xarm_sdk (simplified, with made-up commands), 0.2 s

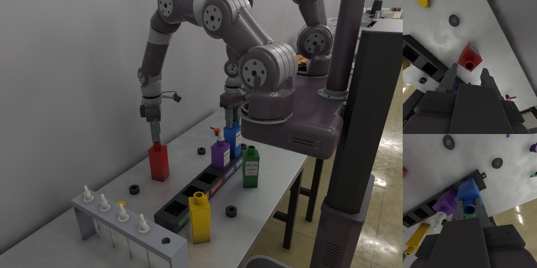R 304 -110 193, 0 0 -100, -32 -95 0, 28. L 500 118 194, 0 0 -100, 64 -77 0, 56. Base. Camera -178 809 688, 50 -73 -46, -83 -55 -3
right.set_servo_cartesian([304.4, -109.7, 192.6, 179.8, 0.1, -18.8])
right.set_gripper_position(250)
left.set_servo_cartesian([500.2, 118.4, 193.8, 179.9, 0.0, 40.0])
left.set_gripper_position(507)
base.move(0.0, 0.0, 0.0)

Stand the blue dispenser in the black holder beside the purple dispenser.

right.set_servo_cartesian([304.2, -109.6, 179.9, 179.8, 0.1, -18.8])
right.set_gripper_position(0)
left.set_servo_cartesian([500.0, 118.4, 180.0, 179.9, 0.0, 40.0])
base.move(-0.2, -0.1, 0.0)
